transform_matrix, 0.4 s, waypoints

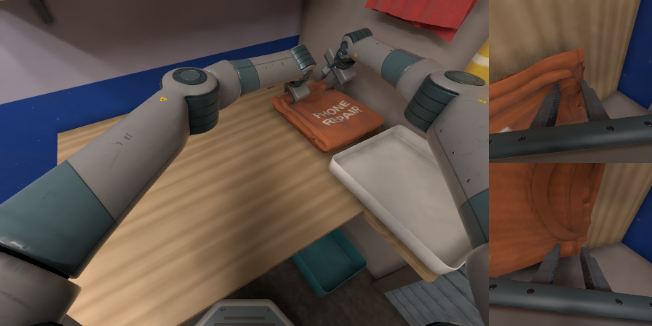R 965 -341 876, 58 -2 -81, 74 44 52, 40. L 868 -178 876, 61 -11 -78, 74 44 52, 40. Base. Head 0 50. Camera 133 -2 1351, 64 0 -77, 0 -100 0
right matrix: -0.343 0.736 0.583 0.965 0.900 0.436 -0.022 -0.341 -0.270 0.517 -0.812 0.876; gripper: 0.040
left matrix: -0.283 0.736 0.615 0.868 0.893 0.437 -0.113 -0.178 -0.352 0.517 -0.781 0.876; gripper: 0.040
base: 0.000 0.000 0.000
head: 0.000 0.873

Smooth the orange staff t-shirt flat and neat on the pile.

right matrix: -0.342 0.735 0.585 0.968 0.900 0.435 -0.021 -0.339 -0.270 0.520 -0.811 0.873
left matrix: -0.275 0.734 0.621 0.870 0.894 0.432 -0.115 -0.175 -0.353 0.524 -0.776 0.874; gripper: 0.041
